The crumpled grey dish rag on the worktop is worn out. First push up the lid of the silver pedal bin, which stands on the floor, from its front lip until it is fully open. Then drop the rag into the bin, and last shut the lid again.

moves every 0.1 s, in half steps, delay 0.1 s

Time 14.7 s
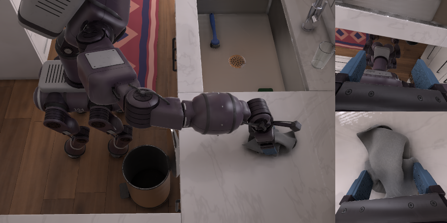C558 R590757377544590494490498401084e484706379 L522696509500600501501501400094e523675591

R500500500500500500490
R500500500500500500490
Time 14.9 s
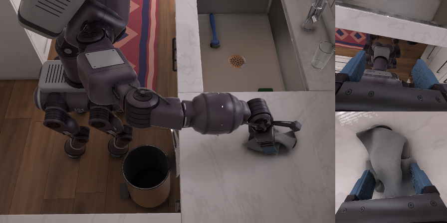C558 R590757377544590494490498401074e484706379 L522695509500600501501501400094e523675591

R500500500500500500490
R500500500500500500490
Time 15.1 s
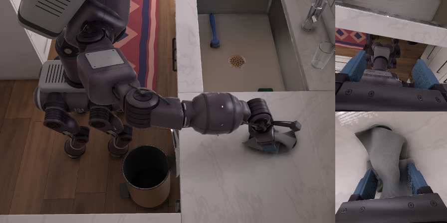C558 R590757377544590494490498401064e484706379 L522696509500600501501501400094e523675591

R500500500500500500490
R500500500500500500490
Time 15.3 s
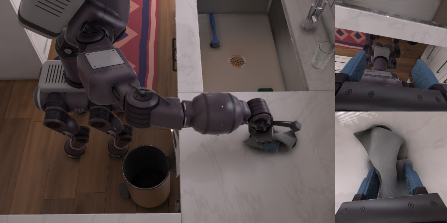C558 R590757377544590494490498401054e484706379 L522695509500600501501501400094e523675591

R500500500500500500490
R500500500500500500490
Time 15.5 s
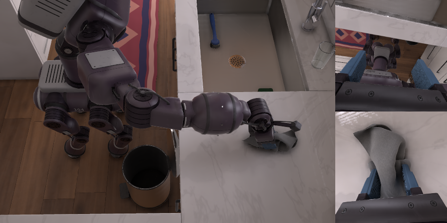C558 R590757377544590493490498401044e484706379 L522695509500600501501501400094e523675591

R500500500500500500490
R500500500500500500490
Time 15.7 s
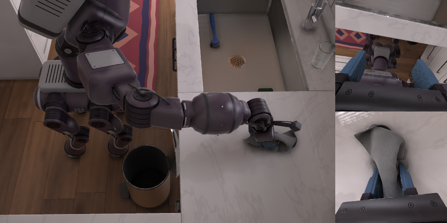C558 R590757377544590493490498401034e484706379 L522695509500600501501501400094e523675591

R500500500500500500490
R500500500500500500490
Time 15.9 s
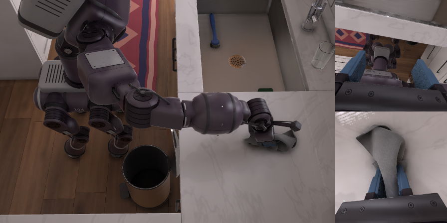C558 R590757377544590493490498401024e484706379 L522695509500600501501501400094e523675591

R500502500500500500493
R500502500500500500493
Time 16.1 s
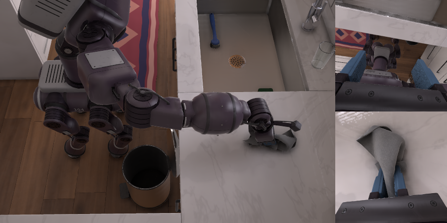C558 R590757377544590493490498401015e484706379 L522695509500600501501501400094e523675591

hold
hold
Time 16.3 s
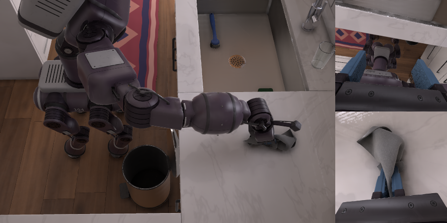C558 R590757377544590493490498401008e484706379 L522695509500600501501501400094e523675591

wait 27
R500498500
R498480501502502501500
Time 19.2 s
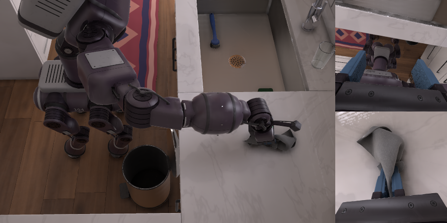C558 R590757377544590493490498401008e484706379 L522695509500600501501501400094e523675591

R495458503
R491434502
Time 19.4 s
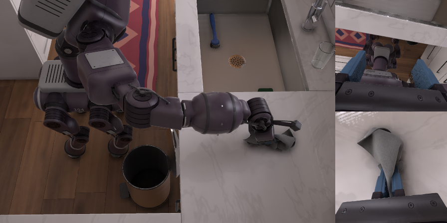C558 R590755377544590494489498401008e483706379 L522696509500600501501501400094e523675591

R489420503
R489414503
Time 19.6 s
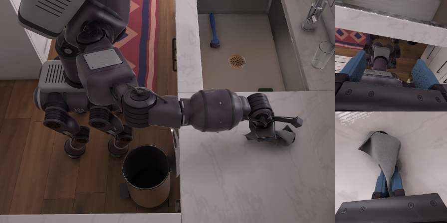C558 R588746378544590494489499401007e481703378 L522695509500600501501501400094e523674591

R489416503
R489420501
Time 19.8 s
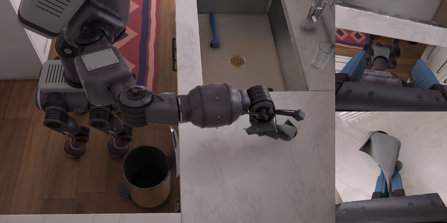C558 R587739378544590494489499401007e481702378 L522695509500600501501501400094e523674591

R489430501
R494458500
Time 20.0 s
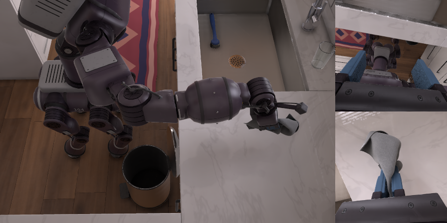C558 R586728378544590494489499401007e480700378 L522695509500600501501501400094e523674591

hold
hold
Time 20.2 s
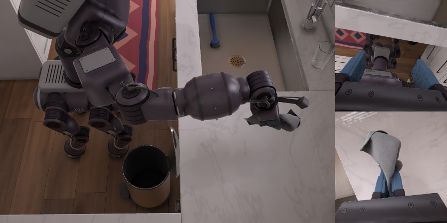C558 R585725378544590494489499401007e480700378 L522695509500600501501501400094e523674591

hold
hold
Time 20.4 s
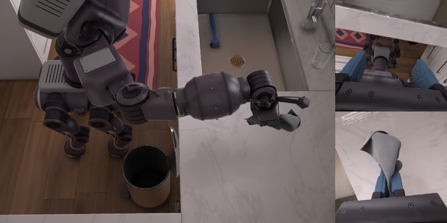C558 R585725378544590494489499401007e480700378 L522696509500600501501501400094e523675591

hold
R496502501
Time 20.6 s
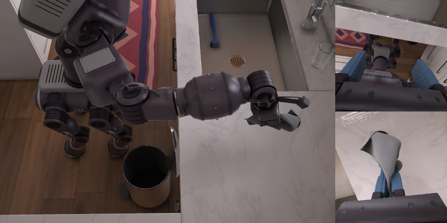C558 R585725378544590494489499401007e480700378 L522695509500600501501501400094e523675591

R465504504499500502500
R431506507
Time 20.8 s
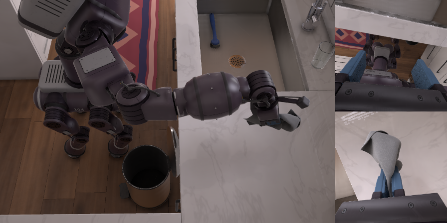C558 R585725378544590494489499401007e480700378 L522695509500600501501501400094e523675591

R406506507501502502500
R395508508
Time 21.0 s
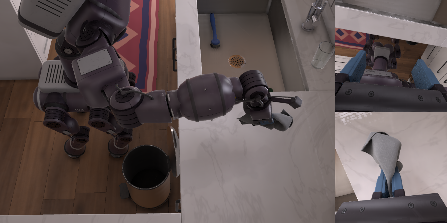C558 R578726379543590494488498401007e473701375 L522696509500600501501501400094e523675591

R391512507503502503500
R392514505505504504500
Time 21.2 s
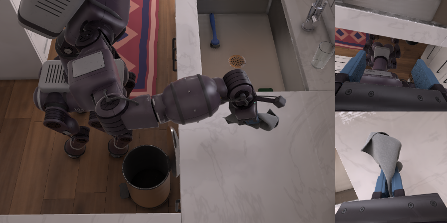C558 R564727380542590494487499401007e458705368 L522695509500600501501501400094e523675592

R392514505e402524477
R394516506506502502500e401522483
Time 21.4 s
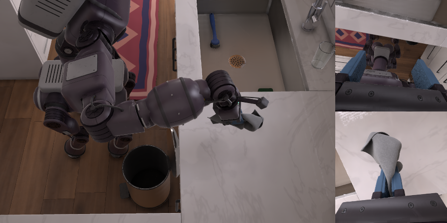C558 R555728380542591495486500401007e453707367 L522696509500600501501501400094e523675591

R394522506508502502500e399526489
R394526504508502500500
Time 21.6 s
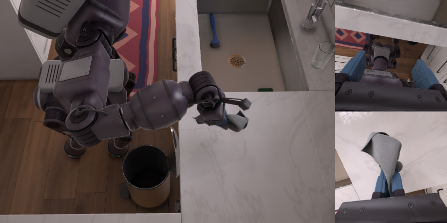C558 R543730381541591496485502401007e443709365 L522696509500600501501501400094e523675591

R396532505509500498500
R398534505511500499500
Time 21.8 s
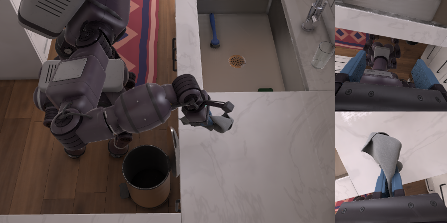C558 R532733381541591498484505401007e431712364 L522696509500600501501501400094e523675591

R401542504511500499500e391540516
R405552503511502497500
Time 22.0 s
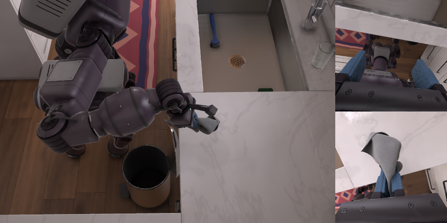C558 R521736382542591501484508402007e420717364 L522696509500600501501501400094e523675591

R411560505513502498500
R419566505513502498500
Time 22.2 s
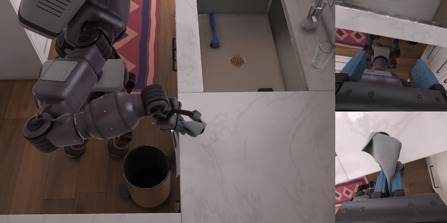C558 R510742382543590504484512402007e408722367 L522695509500600501501501400094e523675591

R427576507511504497500
R435582510511504499500
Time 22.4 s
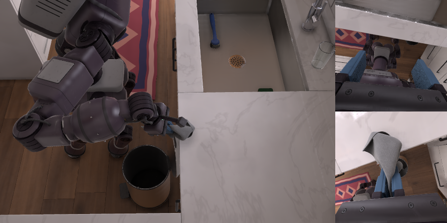C558 R502749383545589508483517403007e397728371 L522695509500600501501501400094e523675591

R444588513511504499500e431538544
R452592513510506501500
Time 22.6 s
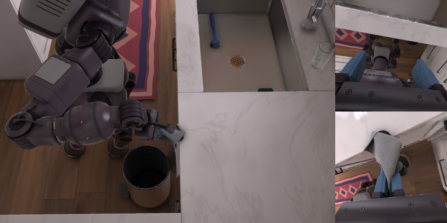C558 R493761384546588512482522404007e385735378 L522695509500600501501501400094e523675591

R458596517508508502500
R463598520507508504500
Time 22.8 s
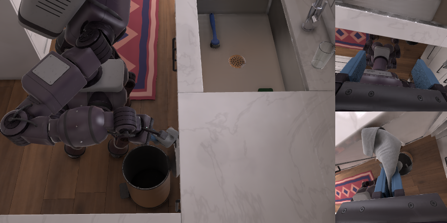C558 R488771386546588513479525406007e379739382 L522695509500600501501501400094e523675591

R468600522505508506500
R474600524504510507500
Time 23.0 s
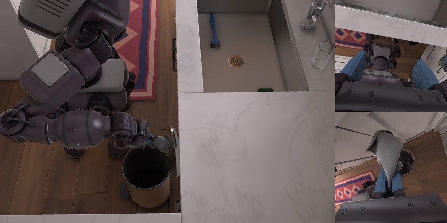C558 R485780387545588514477527406007e377741384 L522695509500600501501501400094e523675591

R480600525503512509500
R481600528501512511500e498544514
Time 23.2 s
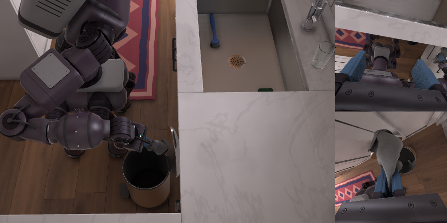C558 R482791390543589514473528408007e375745386 L522695509500600501501501400094e523675591

R483600528498512512500e502550513
R485600531498512512500e506554514
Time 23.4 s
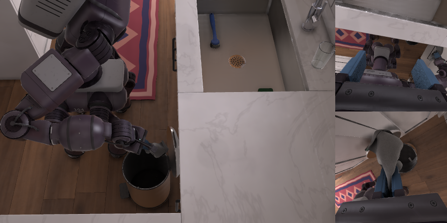C558 R480802393540591513468527409007e375750388 L522695509500600501501501400094e523675591

R486600531498512514500e508558515
R486600531497514516500e511566520
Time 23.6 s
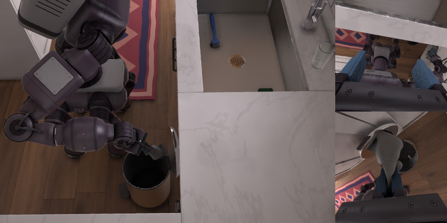C558 R478813397537592510462525411007e376756390 L522695509500600501501501400094e523675591

R488600532497514516500e516570524 Le498500499
R490600535495514517500e517572526
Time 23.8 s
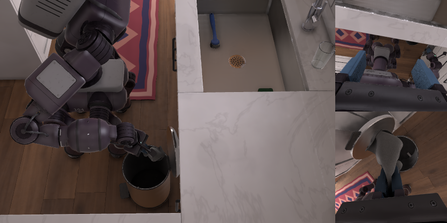C558 R476827401530595507455521413007e378767393 L522695509500600501501501400094e523675591

R490598535494514519500e523572528
R490598535494516519500e525574535
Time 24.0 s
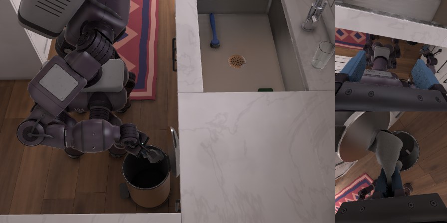C558 R476835404526596505451518415007e379771395 L522695509500600501501501400094e523675591

R492598533494516519500e527572537
R490600533494514519500e528568538
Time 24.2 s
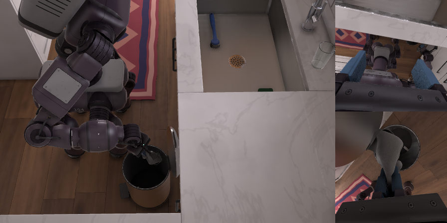C558 R475847408519598502445512417007e382779398 L522696509500600501501501400094e523675591

R491602524495512517500e530562538
R493604517494510513500e531556536
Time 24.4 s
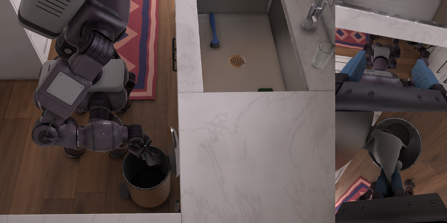C558 R474858412512599499440507420007e385786402 L522695509500600501501501400094e523675591

R498600508496506507500e529546529
R499596502e526538524
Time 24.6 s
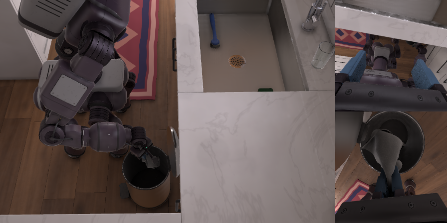C558 R473872414506600496436501423007e390795408 L522696509500600501501501400094e523675591

R500584500e523530521
R499572498e522526517
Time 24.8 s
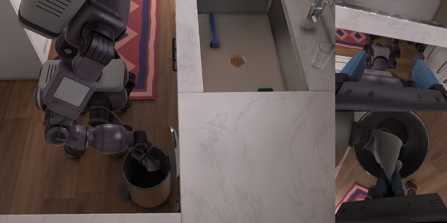C558 R473880414506600496436500423007e392797409 L522696509500600501501501400094e523675591

R500562500e521522515
R498552499e517518513
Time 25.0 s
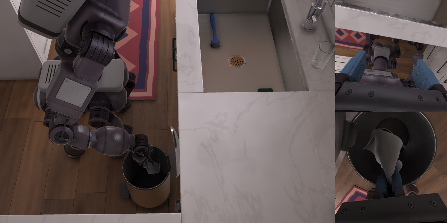C558 R473888414506600496436501423007e394800411 L522695509500600501501501400094e523675591

R500528500
R498508499
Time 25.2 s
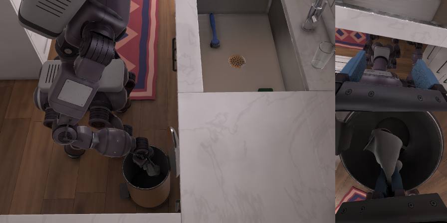C558 R473895414506600496436500423007e397802413 L522695509500600501501501400094e523675591

R500500500
hold
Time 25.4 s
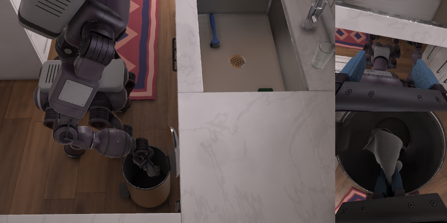C558 R473895414506600496436501423007e397802413 L522695509500600501501501400094e523675591

hold
hold
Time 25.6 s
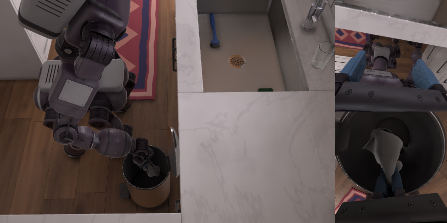C558 R473895414506600496436500423007e397802413 L522696509500600501501501400094e523675591

hold
R500500500500502500540
R500500500500502500540
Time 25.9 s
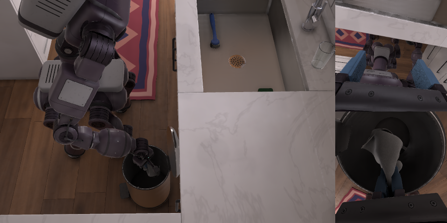C558 R473895414506600496436501423007e397802413 L522696509500600501501501400094e523675591

R500500500500500500540
R500500500500500500540
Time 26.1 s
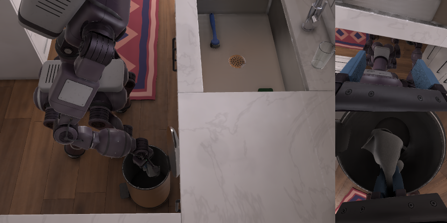C558 R473895414506600496435501424017e397802413 L522696509500600501501501400094e523675591

R500500500500500500540
R500500500500500500529
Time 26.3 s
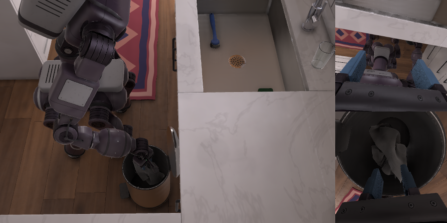C558 R473895414506600496436501424046e397802413 L522696509500600501501501400094e523675591

hold
hold
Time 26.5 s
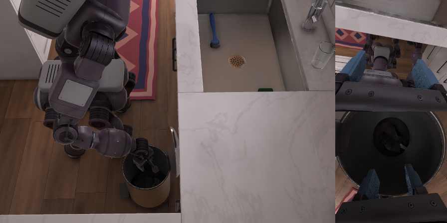C558 R473895414506600496436501424061e397802413 L522696509500600501501501400094e523675591

hold
hold
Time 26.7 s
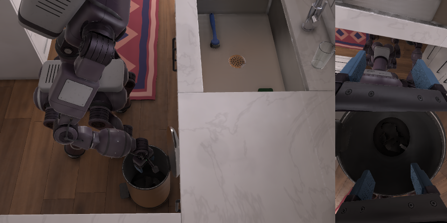C558 R473895414506600496436501424075e397802413 L522696509500600501501501400094e523675591

R505484506502506501500
R513452519507516504500
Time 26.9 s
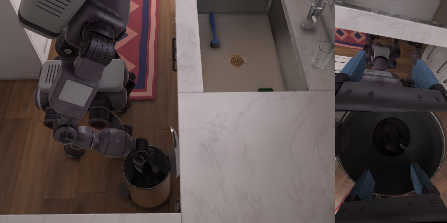C558 R473895414506600496436501424075e397802413 L522696509500600501501501400094e523675591

R518428530503524505500e487502515
R516418536493528504500e482508532
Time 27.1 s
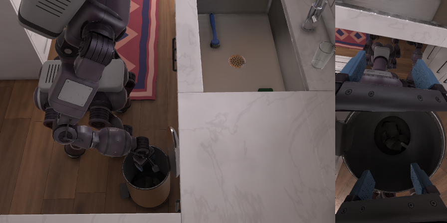C558 R474891416504600498431501427075e396802413 L522696509500600501501501400094e523675591

R513416539483526501500e481512544
R513412539475522495500
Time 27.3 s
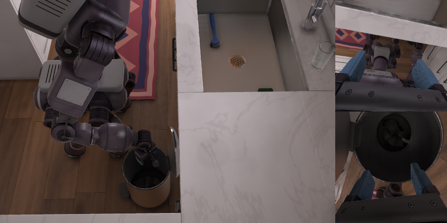C558 R476882420503600495424499435075e394803416 L522696509500600501501501400094e523675591

R516410538472520488500
R520408537474516482500e484508541
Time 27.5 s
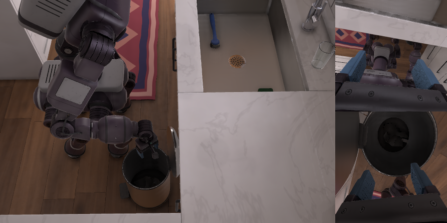C558 R477872424504599486419495442075e392804421 L522695509500600501501501400094e523675591

R525406535478514477500e488508540
R528404531481514473500e491508537
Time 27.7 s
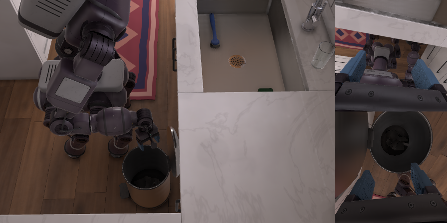C558 R480859429511596475414496449075e389805427 L522696509500600501501501400094e523675591

R533404529483512472500e499510533
R536404525486512471500e505514531
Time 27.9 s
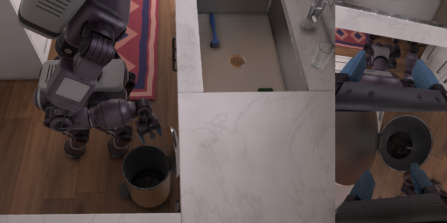C558 R482851431517594469412500452075e389805429 L522695509500600501501501400094e523675591

R537412522486510469500e510516528
R540424514488510469500e514516523
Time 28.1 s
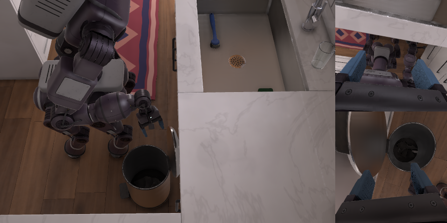C558 R486841434525590464411508456075e390807433 L522695509500600501501501400094e523675591

R542448506492508472500
R539476495495506475500
